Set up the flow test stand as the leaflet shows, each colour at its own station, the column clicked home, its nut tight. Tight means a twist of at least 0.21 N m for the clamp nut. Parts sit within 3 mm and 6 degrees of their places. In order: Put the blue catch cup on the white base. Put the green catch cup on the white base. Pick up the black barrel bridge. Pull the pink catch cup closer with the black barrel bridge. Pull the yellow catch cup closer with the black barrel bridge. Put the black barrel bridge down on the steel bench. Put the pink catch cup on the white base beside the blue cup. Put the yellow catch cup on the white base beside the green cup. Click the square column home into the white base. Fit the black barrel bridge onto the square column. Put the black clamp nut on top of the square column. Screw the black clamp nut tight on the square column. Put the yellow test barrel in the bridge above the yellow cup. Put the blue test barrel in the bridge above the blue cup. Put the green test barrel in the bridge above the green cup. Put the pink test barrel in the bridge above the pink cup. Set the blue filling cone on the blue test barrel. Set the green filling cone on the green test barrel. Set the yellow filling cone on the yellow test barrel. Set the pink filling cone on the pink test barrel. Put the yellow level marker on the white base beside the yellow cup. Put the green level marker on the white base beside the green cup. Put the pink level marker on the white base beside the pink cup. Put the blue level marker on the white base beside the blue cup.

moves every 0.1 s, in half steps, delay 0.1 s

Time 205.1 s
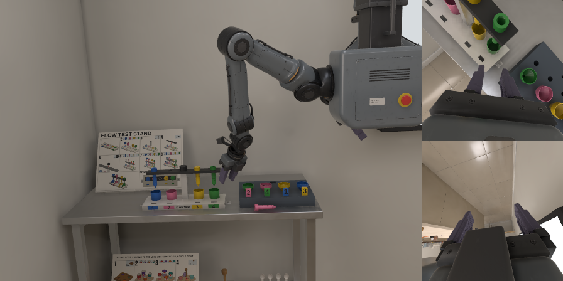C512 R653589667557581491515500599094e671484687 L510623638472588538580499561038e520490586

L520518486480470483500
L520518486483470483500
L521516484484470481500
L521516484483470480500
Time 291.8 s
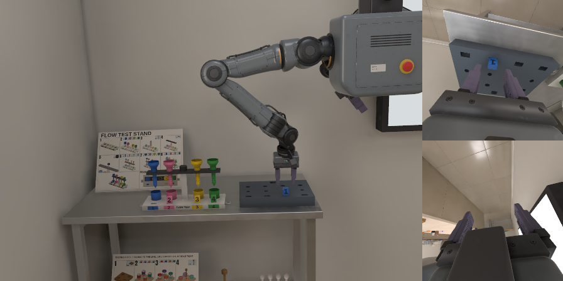C512 R653561667557581491515500599094e671456687 L568627638501597525400500506050e502515618

hold
L500508500
L500516503
L500526506
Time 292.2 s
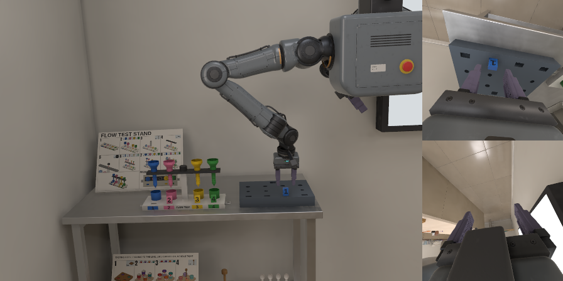C512 R653561667557581491515500599094e671456687 L568629638501597525400500506050e502516618

L500532506
L500532506
L502528504
L500520503
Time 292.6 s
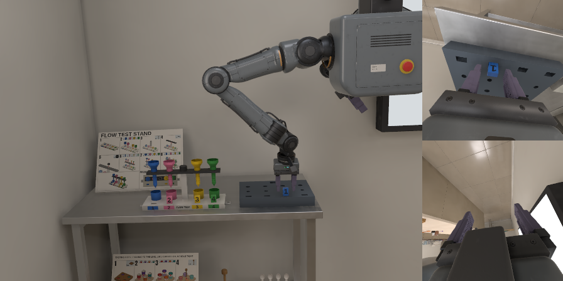C512 R653561667557581491515500599094e671456687 L568636639501597526400500506050e504521617

L499512502
hold
L500502500
L500500500500500500465
L500500500
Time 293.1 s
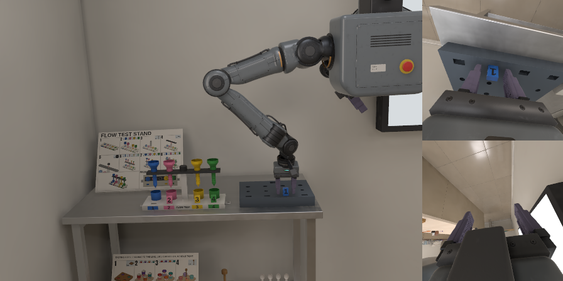C512 R653561667557581491515500599094e671456687 L568638640501597526400500506050e504523617

hold
hold
hold
hold
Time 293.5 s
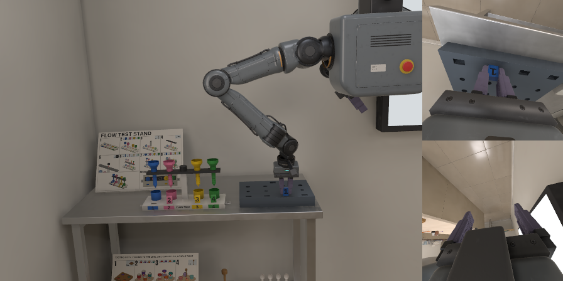C512 R653561667557581491515500599094e671456687 L568638640501597526400500506021e504523617

hold
L500500500500500500493
L500500500500500500504
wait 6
L500494500
L500484500
L497472500
L492464501
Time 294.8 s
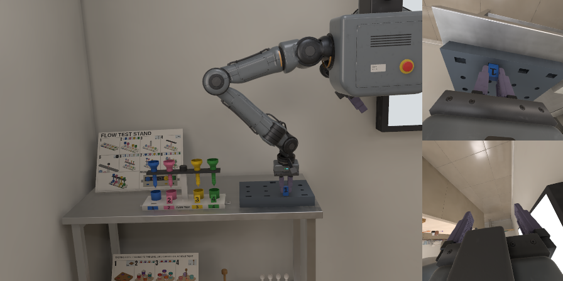C512 R653561667557581491515500599094e671456687 L568634640501597525400500506021e503520618

L470458501
L448456503
L422456505
L407454507
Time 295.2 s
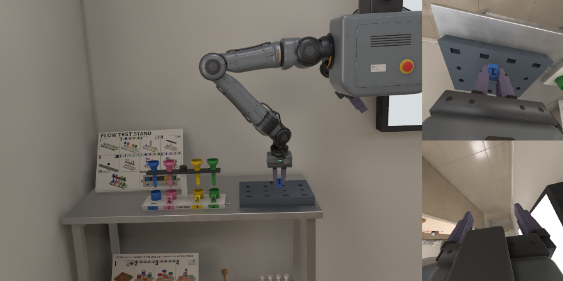C512 R653561667557581491515500599094e671456687 L560626640501597526400500506021e501508619

L400454507
L398454505
L398454505
L398454505
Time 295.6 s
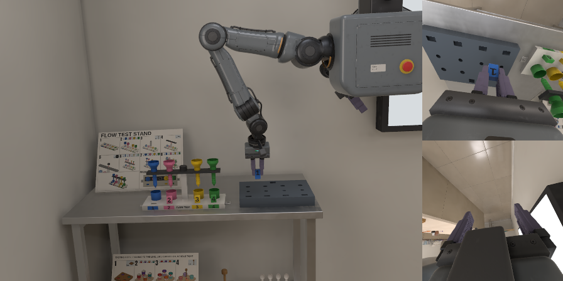C512 R653561667557581491515500599094e671456687 L535614641501597526400500506021e504477623

L398456505
L398456505
L398458505
L395464505
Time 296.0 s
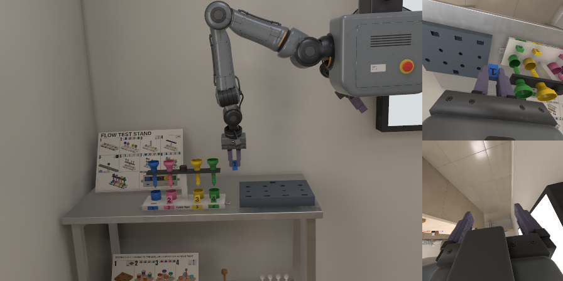C512 R653561667557581491515500599094e671456687 L513605642502597525400500506021e510462625

L393476506
L390488506
L391498504
L393506506
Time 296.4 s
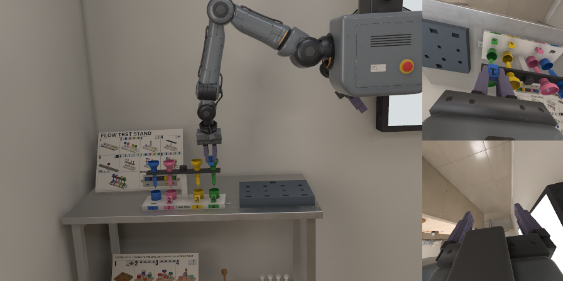C512 R653561667557581491515500599094e671456687 L489601643502597526400500506021e510461624

L398516505
L408524506
L431524504
L458518503
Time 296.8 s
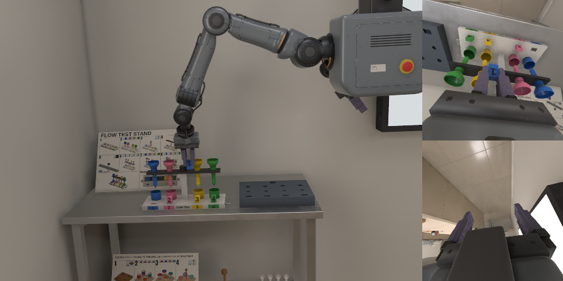C512 R653561667557581491515500599094e671456687 L469606644502597526400501506021e506471623

L480510502
L494502500
hold
hold
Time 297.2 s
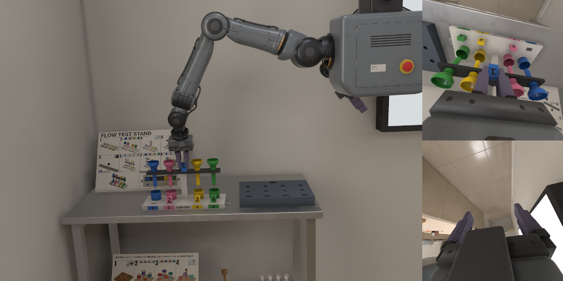C512 R653561667557581491515500599094e671456687 L467607645501597526400500506021e505473622

hold
R500506500
R500514500e500514500 L500498500e505500504
R500522500e501524498 Le509502505
R500528500e501528498 Le510504503
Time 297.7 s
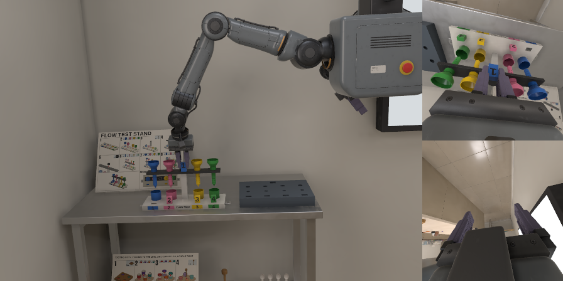C512 R653564667557581491515500599094e671459687 L467607645501597526400500506021e506473623

R500532500e501532498 Le512504502
R500534500e500536500 Le513506500
R500532500e500534500 L500500500e513508500
R500528500e500528500 Le511506499
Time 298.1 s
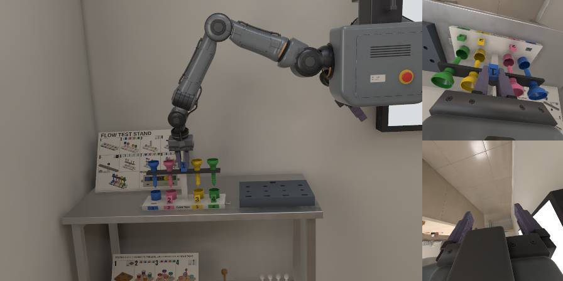C512 R653572667558581491515500599094e671466687 L467607644501597526400500506021e509475623

R500524500e500524500 Le508506499
R500516500e500516500 L500502500
hold
hold
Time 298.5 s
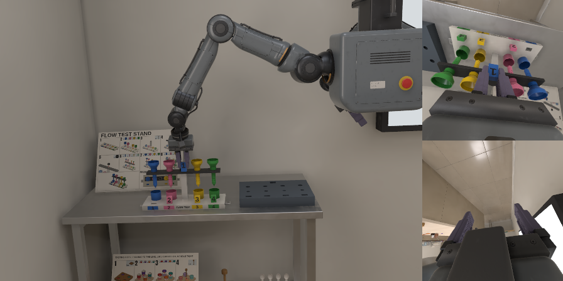C512 R653575667557581491515500599094e671470687 L467607645501597526400500506021e510476623

hold
hold
L487508500
L470516501
L445526503
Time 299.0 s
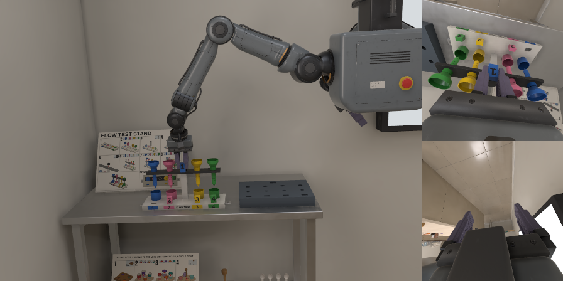C512 R653575667557581491515500599094e671470687 L464609645502597526400500506021e509478623

L424536503
L412544504
L408548506
L412554504
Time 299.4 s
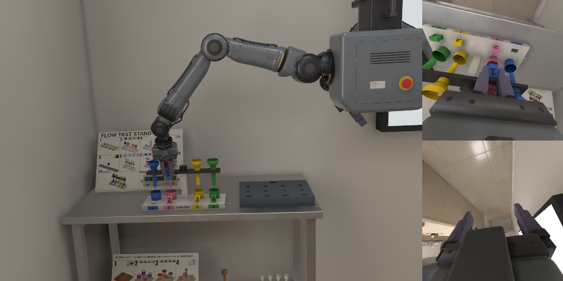C512 R653575667557581491515500599094e671470687 L446618646502597526400501506021e503496622

L422560505
L446568504
L470574501
L487564500
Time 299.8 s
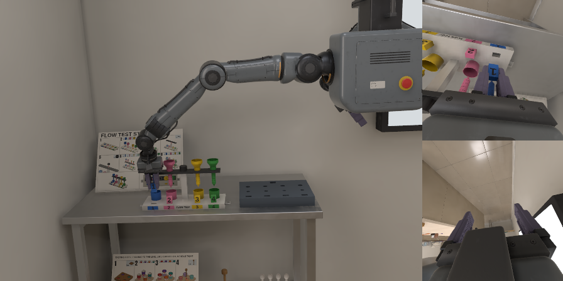C512 R653575667557581491515500599094e671470687 L433632646502597526400501506021e501521621

L496544499
L498520499499500502500
L500506500
hold
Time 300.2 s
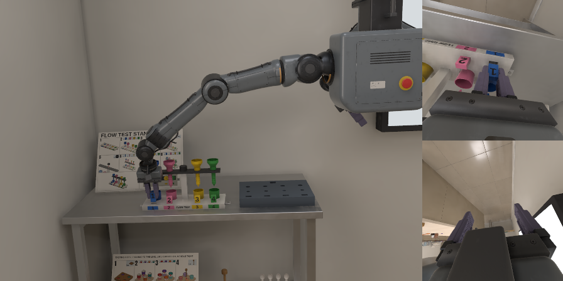C512 R653575667557581491515500599094e671470687 L433638646501597525400500506021e502528621

hold
hold
L500504500
L500508500503500500500
L500510500
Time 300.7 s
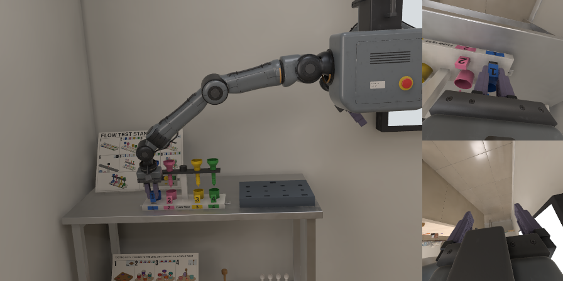C512 R653575667557581491515500599094e671470687 L433639646501597526400500506021e502529621

L500510500
L500510503
L500508500
L500508500
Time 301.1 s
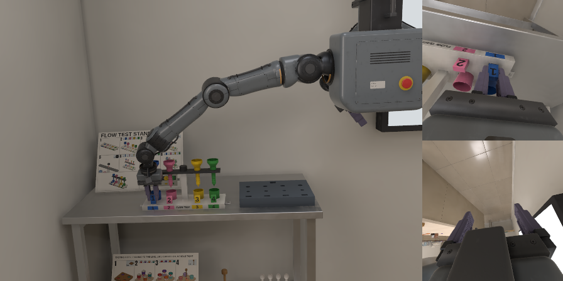C512 R653575667557581491515500599094e671470687 L433641646502596526400500506021e503532621

L500510500
L500510500
L500508500
L498504499
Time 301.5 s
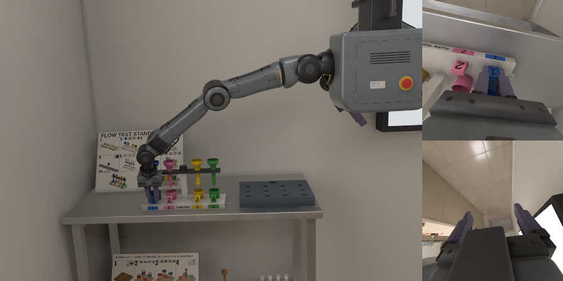C512 R653575667557581491515500599094e671470687 L433643646502596526400500506021e503534622

hold
hold
L501502498500500500517
hold
hold
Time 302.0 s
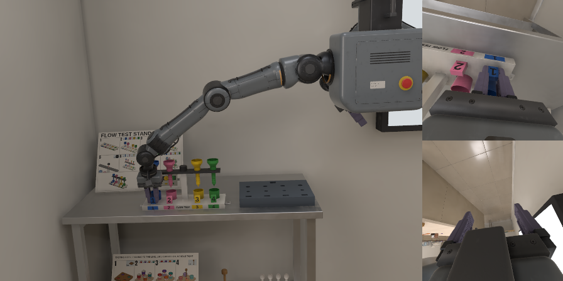C512 R653575667557581491515500599094e671470687 L433643646502596527400500506021e503535622

hold
hold
hold
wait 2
L498488499
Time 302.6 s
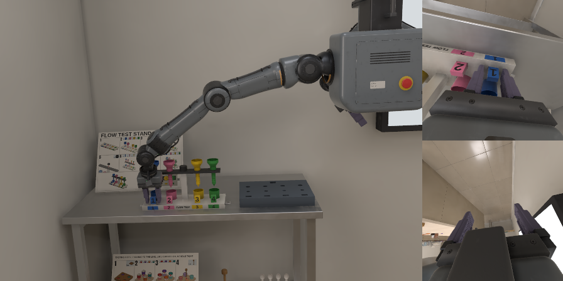C512 R653575667557581491515500599094e671470687 L433643646502596526400500506038e503535622

L500474494500500500532
L502452488
L510434482
L521424473
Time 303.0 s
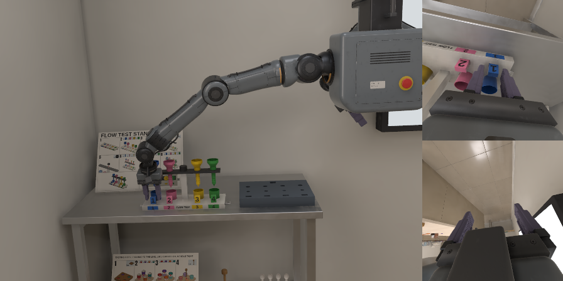C512 R653575667557581491515500599094e671470687 L433638644501596526400500506038e502527620

L534420460
L542418454
L542420454
L530440465
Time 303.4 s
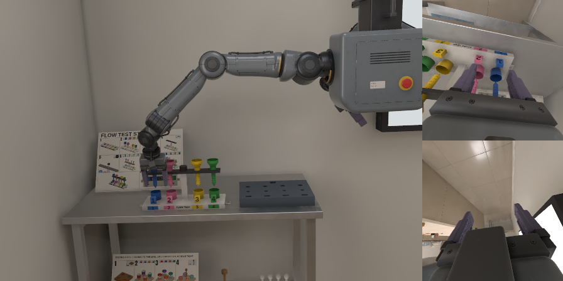C512 R653575667557581491515500599094e671470687 L441618636501596526400499506070e502499624

L521462476
L510482488
L503494497
hold
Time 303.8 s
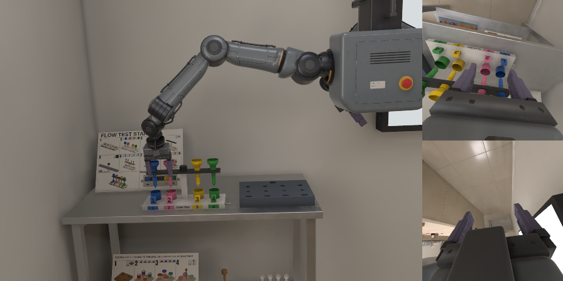C512 R653575667557581491515500599094e671470687 L445611631501596526400500506070e503494625

hold
hold
hold
hold
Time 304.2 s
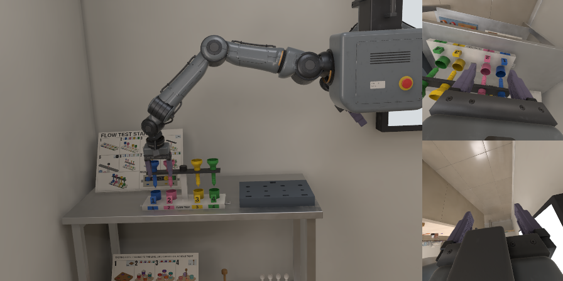C512 R653575667557581491515500599094e671470687 L445611631502596526400500506070e503494625

hold
hold
hold
hold
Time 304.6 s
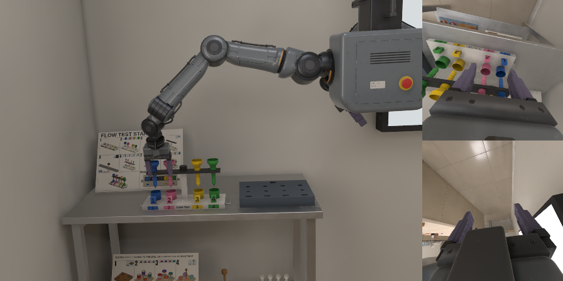C512 R653575667557581491515500599094e671470687 L445611631502596526400500506070e503494625

done
